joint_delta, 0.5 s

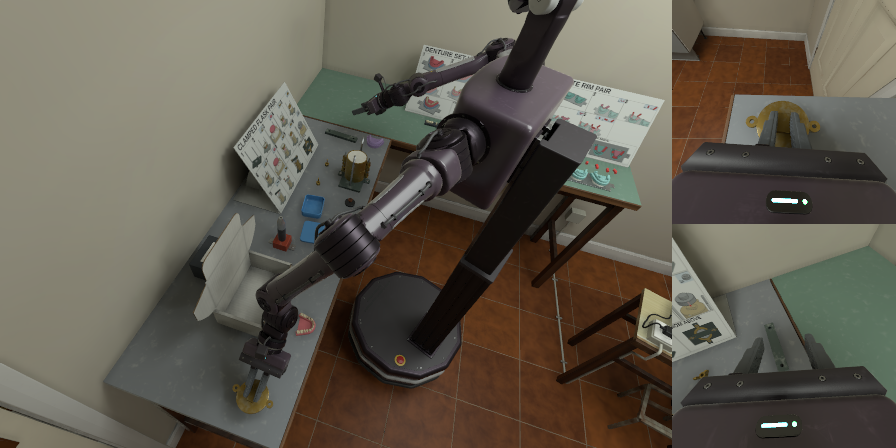R joints 63 62 -96 97 -9 -32 -84, 619 -281 158, 76 4 -64, 5 -100 0, 59. L joints 57 87 -121 79 -41 -40 19, 152 749 67, -23 73 -64, 95 30 0, 18. Torso joints 848. Base. Camera -90 845 1039, 35 -52 -78, -77 -64 8

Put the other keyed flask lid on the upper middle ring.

R500499500499499500500500 L445651531720783381161482 B500500500
